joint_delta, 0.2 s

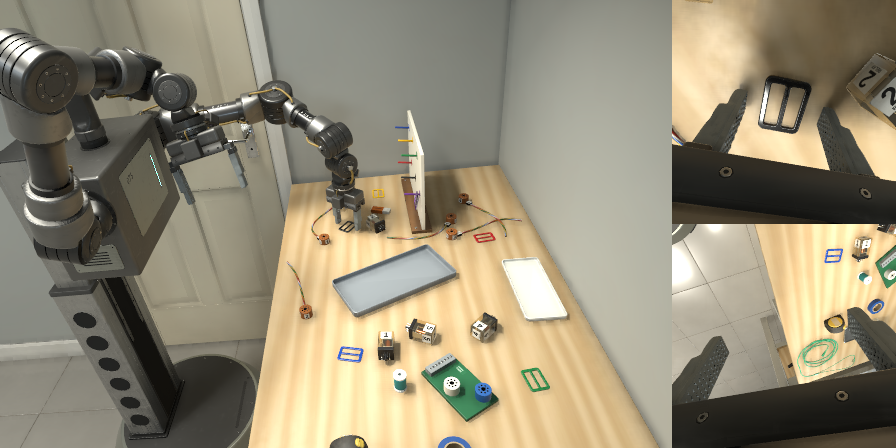R joints 162 16 -114 126 -70 47 -83, 371 -186 387, 21 -26 -94, 98 3 21, 110. L joints 95 17 -113 71 -71 11 18, 613 200 17, -1 0 -100, 80 -60 -1, 66. Torso joints 687. Base. Camera 686 -1079 879, -7 83 -56, 99 1 -11

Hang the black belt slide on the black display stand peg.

L495500499497504496499500 B500500500
